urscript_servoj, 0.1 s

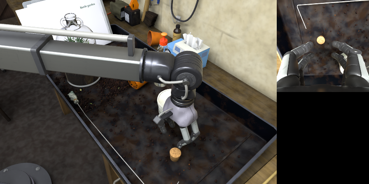R joints 92 216 228 0 -90 -140, 24 -924 135, 0 0 -100, 66 75 0, 50, tips 18 -33 147, 18 33 147, -18 33 147, -18 -33 147. Torso joints 811. Camera -392 -889 696, 71 14 -69, 18 -98 -1
servoj([1.5992, 0.216, 0.228, 0.0008, -1.5701, -2.4441])
rq_move(154)
set_thumb([0.018, -0.033, 0.147])
set_index([0.018, 0.033, 0.147])
set_middle([-0.018, 0.033, 0.147])
set_ring([-0.018, -0.033, 0.147])
set_torso([0.811])

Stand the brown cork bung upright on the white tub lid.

rq_move(153)
set_torso([0.784])
